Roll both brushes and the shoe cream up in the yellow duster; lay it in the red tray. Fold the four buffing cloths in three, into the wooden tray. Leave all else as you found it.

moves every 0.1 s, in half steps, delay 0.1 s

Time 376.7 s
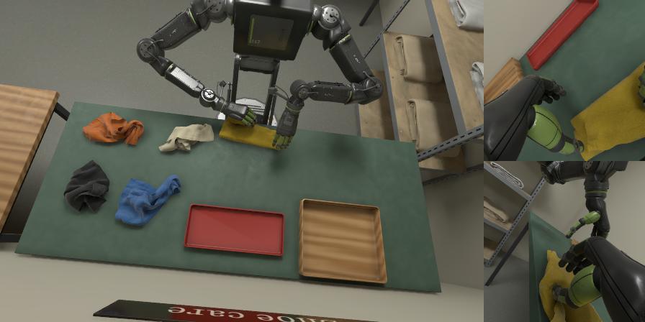C570 R533739385557579480575439473032t514523624i522570626m504570625r487570622l473573610e425695436 L563728360500600501530499595083t515503624i521405626m504404625r487404622l472403606e647685394

R527498496501496504500 L542490490500498500500
R527498496501496504500 L542492490500498500500
R529498497501494504500 L542492490500498500500
R529498497501494504500 L542492490e531480524
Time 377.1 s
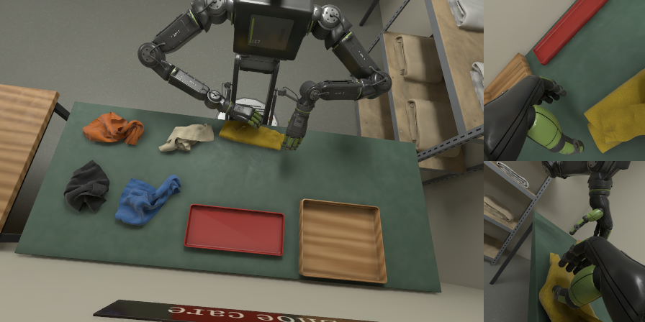C570 R539740384555581482578442475032t514523624i522570626m504570625r487570622l473573610e429692427 L573726358500600501528499596083t515503624i521405626m504404625r487404622l472403606e654683400

R531498496501496504500 L542492490500498500500
R533498494501496504500 L543492492
R533498494501494504500 L543494492500498500500
R531498493501494504500 L542494490500496500500
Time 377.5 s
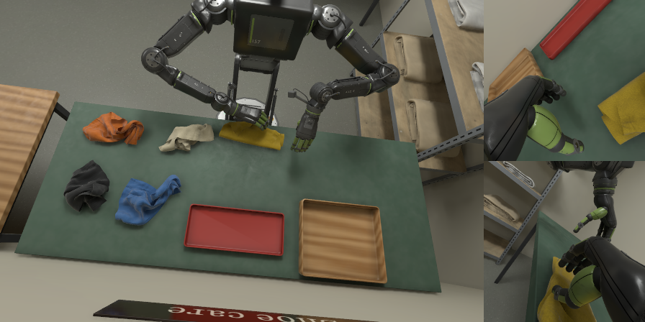C570 R546740383553583485580445478032t514523624i522570626m504570625r487570622l473573610e435688417 L582725356500600501527499596083t515503624i521405626m504404625r487404622l472403606e661679406

R533498492501494504500 L542494490
R534496489501494504500 L540494492
R536496489501494504500 L540494492500498500500
R536498489501494504500 L540494492499496498500
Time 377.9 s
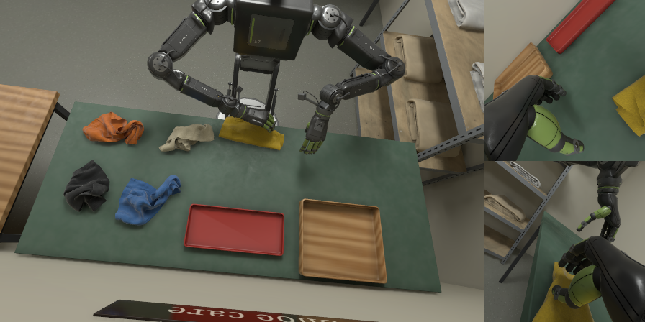C570 R554740380551585488583448481032t514523624i522570626m504570625r487570622l473573610e442683408 L592724353500600501525499597083t515503624i521405626m504404625r487404622l472403606e666677412

R539498493501494504500 L540496492
R541496493501494504500 L540498492500498500500
R541498496501496504500 L539496493
R542498500499496503500 L534496493
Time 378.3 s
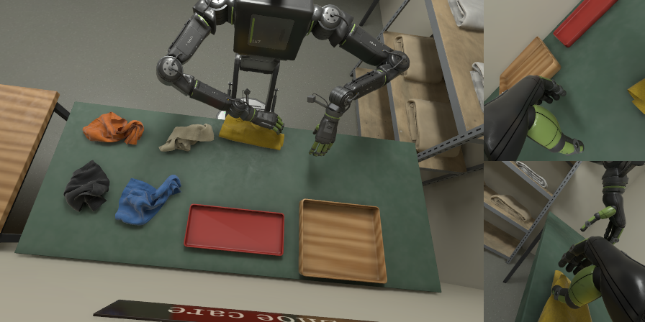C570 R563740378548587492586451484032t514523624i522570626m504570625r487570622l473573610e452680400 L601724351500600501524499597083t515503624i521405626m504404625r487404622l472403606e670675418

R543498502499494503500 L533498494
R542498505499494503500 L530498494
R535500512 L527496496
R530502523 L522496500
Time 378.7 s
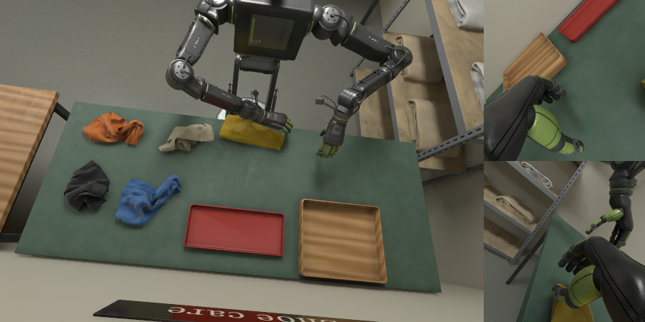C570 R572740380547588493587453488032t514523624i522570626m504570625r487570622l473573610e462677395 L608724349500600501524499597083t515503624i521405626m504404625r487404622l472403606e672673422

R523502530500500500500e531486486 L513498501
R514502534e524484488 L506498501
R508502529 L502498503
R504502519
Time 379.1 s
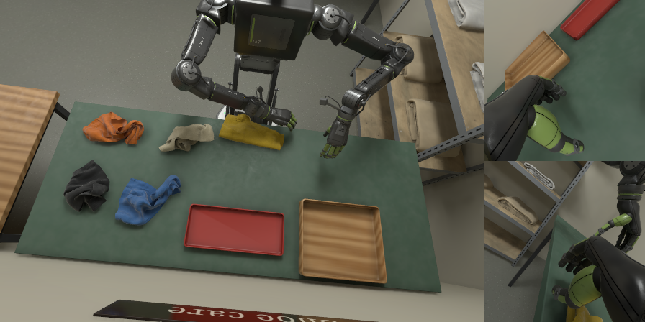C570 R576741386547588493587453488032t514523624i522570626m504570625r487570622l473573610e467675392 L611724349500600501523499597083t515503624i521405626m504404625r487404622l472403606e673672424

R501500512
L498498501
hold
hold
hold
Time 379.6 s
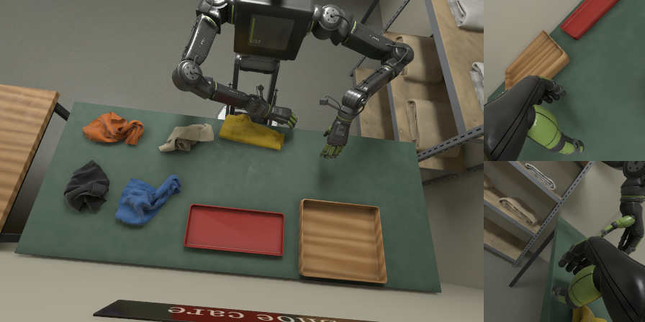C570 R577742387547588493587453488032t514523624i522570626m504570625r487570622l473573610e467675392 L611724349500600501523499597083t515503624i521405626m504404625r487404622l472403606e673672424

hold
R497496502 L497496502
L495496503
R497498502
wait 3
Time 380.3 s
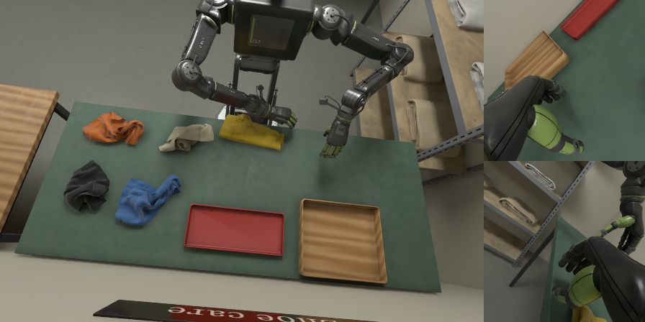C570 R576742387547588493587453488032t514523624i522570626m504570625r487570622l473573610e467675392 L610724349500600501524499597083t515503624i521405626m504404625r487404622l472403606e673672423

R484484509500502500500 L497496502t500494500i500503499m500505500r500504500l500504502
R467470513500504500500 L495496503500502500500
R453462516500506500500 L489496505500506500500i500504500r500504500
R436462517500510500500 L486496507500506500500t500493501i500503501m500502500
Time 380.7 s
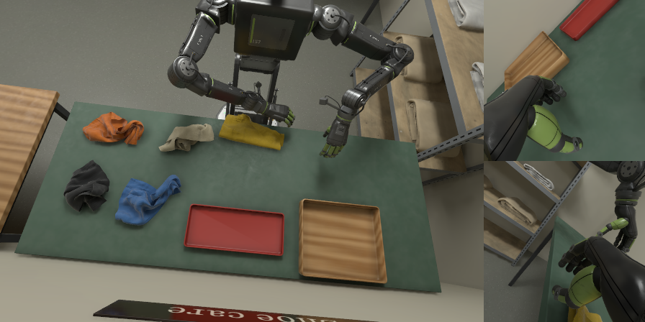C570 R570737389546588492587453485032t514523624i522570626m504570625r487570622l473573610e461669394 L609724349500600501526499597074t515497624i521408625m504409625r488408622l472407608e673673423

R423468515500514500500 L482496510498506501500t499500500i500501500
R410478511499518498500e424478545 L476496512497506499500t500501500
R406486509499518498500e413490558 L470498516499506498500
R406490509501518497500e411498569 L466498521502508499500
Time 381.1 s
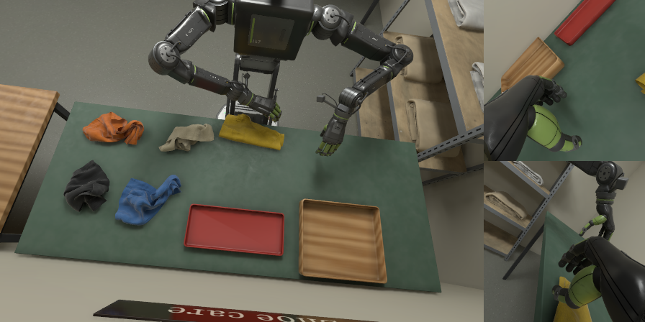C570 R552731391546588485584452474032t514523624i522570626m504570625r487570622l473573610e444663404 L605724352500600500530499595072t515496624i521409625m504410625r488408622l472407608e672673422

R405492507501520497500 L463498523500508500500m500499500e493500486
R406494504499520498500 L458498524500506500500
R407494503500522500500 L448496526500508500500
R406496502501524502500 L437500532500512500500
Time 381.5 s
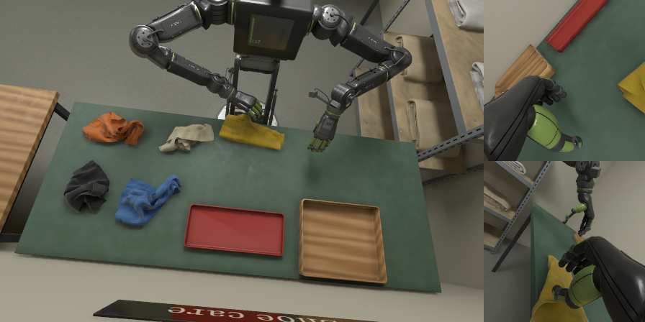C570 R531730391544587478578450461032t514523624i522570626m504570625r487570622l473573610e426664423 L595724357500600501536499593073t515497624i521409625m504409625r488408622l472407608e670674418

R411494498502526503500e447500595 L426502534500512500500
R415494493503526505500e457500593 L419504537500512500500
R423496490505524504500e470498579 L416504536500512500500
R427498490503524505500e478496571 L414506538500512500500
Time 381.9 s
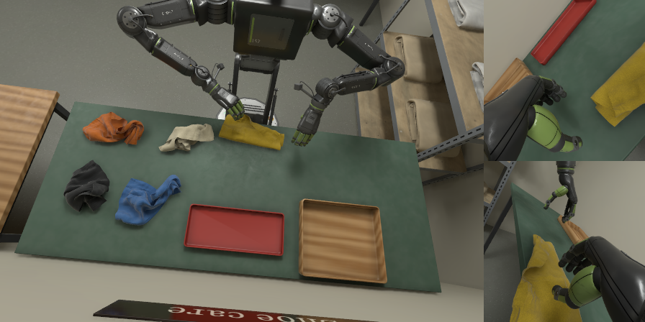C570 R512729389537588472570453446032t514523624i522570626m504570625r487570622l473573610e416664444 L577725364501600501544499590073t515497624i521409625m504409625r488408622l472407608e662679407

R432498489503526505500 L414508538500512500500
R435496487503526505500 L417508538500512500500
R440496483506526505500e495496545 L426510537501512502500
R446494482507528507500e498500536 L435514536501510502500
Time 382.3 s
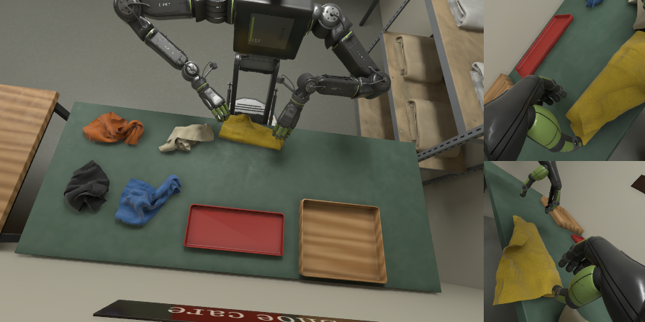C570 R497729385528590468559457431032t514523624i522570626m504570625r487570622l473573610e413663456 L559727372501600501552499585073t515497624i521409625m504409625r488408622l472407608e649685395

R456494482511526509500e498494518 L447518529500508500500
R466492482511522509500 L458518524498506501500
R474494484511520509500 L470522520500504500500e471514486
R481494486510518508500e502496489 L477520516500504500500
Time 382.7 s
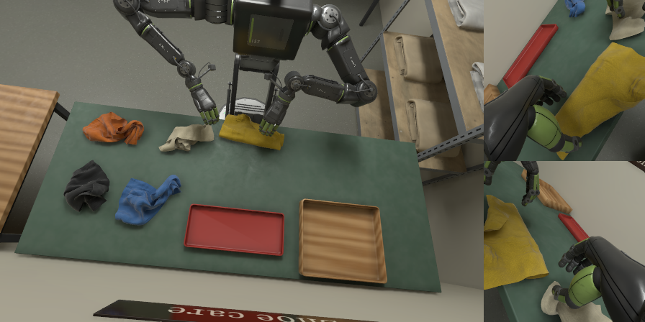C570 R488728381517594472548467419032t514523624i522570626m504570625r487570622l473573610e413661458 L549732377501600501556499583073t515497624i521409625m504409625r488408622l472407608e639690390

R485494489509516506500e502502492 L482518513
R490496492508512504500 L486516512
R495494493505508504500 L492510510500502500500
R497494492502506503500 L496508508
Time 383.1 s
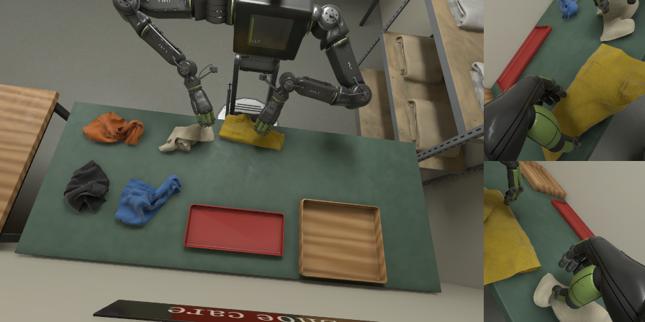C570 R485728379512596476541474413032t514523624i522570626m504570625r487570622l473573610e413660456 L545735379501600501558499582073t515497624i521409625m504409625r488408622l472407608e635692390

R498496497501504502500
R501498502 L501500502
hold
hold
hold
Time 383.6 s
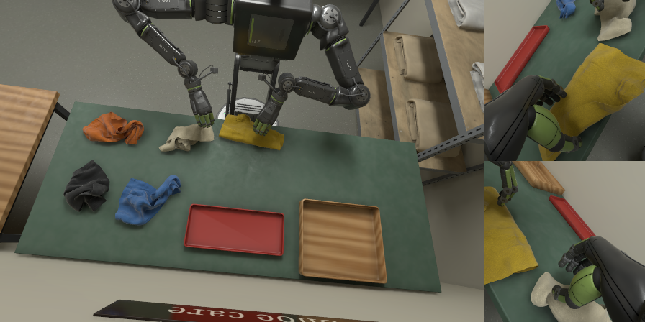C570 R484727378511597477540474412032t514523624i522570626m504570625r487570622l473573610e413660455 L545736380501600501558499582073t515497624i521409625m504409625r488408622l472407608e635693390

hold
R506498501 L504498502
L506498501
hold
hold
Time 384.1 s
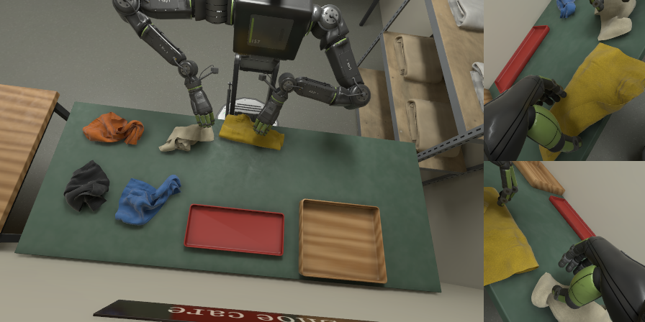C570 R485727378511597477540474412032t514523624i522570626m504570625r487570622l473573610e413660455 L545736380501600501558499582073t515497624i521409625m504409625r488408622l472407608e636693390

hold
L491498504503510498500
L478500508507518493500
L474502508512522489500
L475504510514526488500
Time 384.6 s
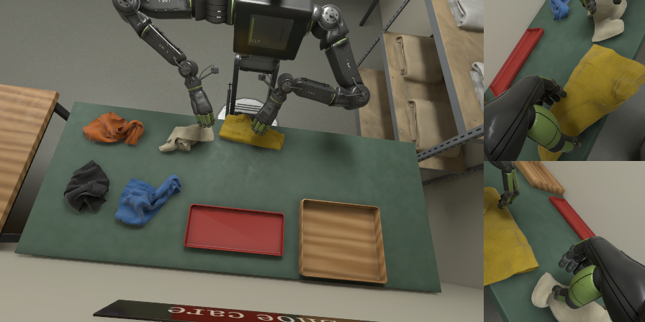C570 R485727378511597477540474412032t514523624i522570626m504570625r487570622l473573610e413660455 L542736381505600505565493576073t515497624i521409625m504409625r488408622l472407608e631691387

L480504509512528489500
L485506510512526489500
L492512510509518492500
L500518510504510495500
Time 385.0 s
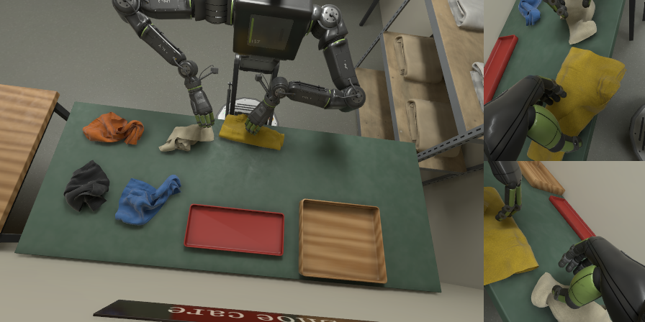C570 R485727378511597477540474412032t514523624i522570626m504570625r487570622l473573610e413660455 L538738382515598513577480561073t515497624i521409625m504409625r488408622l472407608e626690384

L504522512
L506520513
L513512515
L523504516
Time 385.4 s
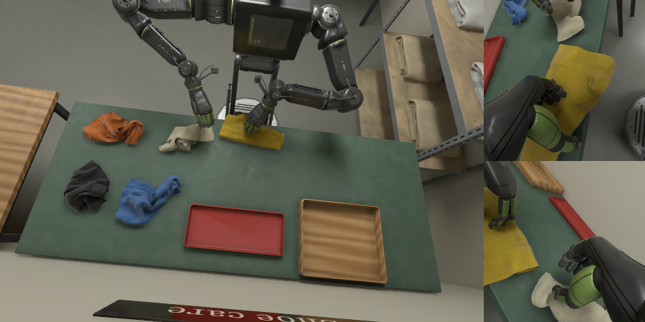C570 R485727378511597477540474412032t514523624i522570626m504570625r487570622l473573610e413660455 L539743385517598513578478558073t515497624i521409625m504409625r488408622l472407608e627692385

L527502515500500500500
L527500515
L527498515
L529498514
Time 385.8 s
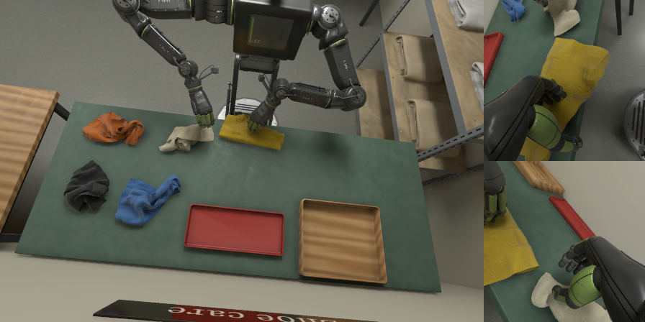C570 R485727378511597477540474412032t514523624i522570626m504570625r487570622l473573610e413660455 L544743388517598513579478558073t515497624i521409625m504409625r488408622l472407608e632692388

L528500512
L528500512e526490509
L530500511
L528498509
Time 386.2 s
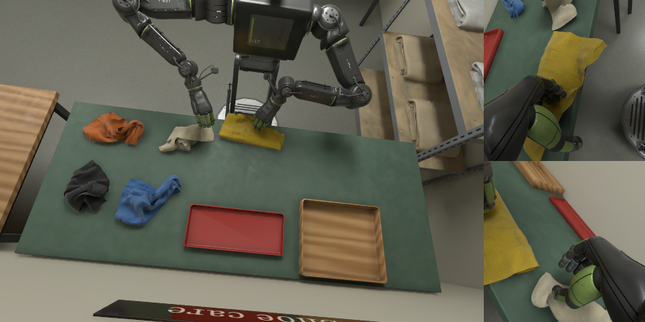C570 R485727378511597477540474412032t514523624i522570626m504570625r487570622l473573610e413660455 L550743391517598513578479558073t515497624i521409625m504409625r488408622l472407608e638691390

L530500511
L528500512
L529500514
L529502514
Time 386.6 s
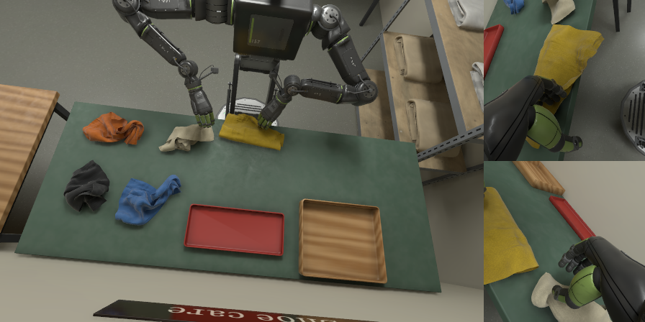C570 R485727378511597477540474412032t514523624i522570626m504570625r487570622l473573610e413660455 L556744393517598513578479558073t515497624i521409625m504409625r488408622l472407608e644690394

L526502513
L526502513
L527502515
L527502515
